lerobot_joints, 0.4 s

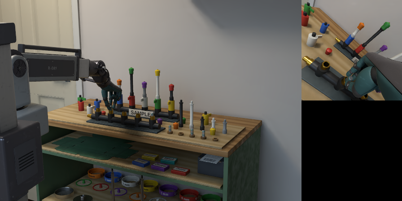R joints 6 81 62 -4 -43 6, 700 -67 933, 3 -2 -100, 98 -18 3, 7, tips 15 36 122, 24 58 122, 6 57 123, -8 29 65, -17 30 57. Torso joints 711. Base. Camera -946 -863 1384, 92 33 -23, 34 -94 -1
{"j1.pos": 6.4, "j2.pos": 81.4, "j3.pos": 62.3, "j4.pos": -4.1, "j5.pos": -42.9, "j6.pos": 5.6, "grip.pos": 7, "thumb_x.pos": 15.5, "thumb_y.pos": 36.0, "thumb_z.pos": 122.0, "index_x.pos": 23.7, "index_y.pos": 58.3, "index_z.pos": 122.0, "middle_x.pos": 5.7, "middle_y.pos": 56.9, "middle_z.pos": 123.0, "ring_x.pos": -7.9, "ring_y.pos": 28.5, "ring_z.pos": 64.9, "little_x.pos": -17.4, "little_y.pos": 30.5, "little_z.pos": 56.8, "t1.pos": 711.2, "forward.pos": 0.0, "left.pos": 0.0, "turn_left.pos": 0.0}

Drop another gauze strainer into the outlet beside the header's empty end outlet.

{"j1.pos": 6.4, "j2.pos": 82.7, "j3.pos": 60.0, "j4.pos": -4.0, "j5.pos": -44.2, "j6.pos": 5.5, "grip.pos": 17, "thumb_x.pos": 15.4, "thumb_y.pos": 30.9, "thumb_z.pos": 122.0, "index_x.pos": 23.7, "index_y.pos": 64.3, "index_z.pos": 123.1, "middle_x.pos": 6.0, "middle_y.pos": 63.3, "middle_z.pos": 123.1, "ring_x.pos": -8.2, "ring_y.pos": 28.5, "ring_z.pos": 66.0, "little_x.pos": -16.8, "little_y.pos": 30.5, "little_z.pos": 58.1, "t1.pos": 711.2, "forward.pos": 0.0, "left.pos": 0.0, "turn_left.pos": 0.0}
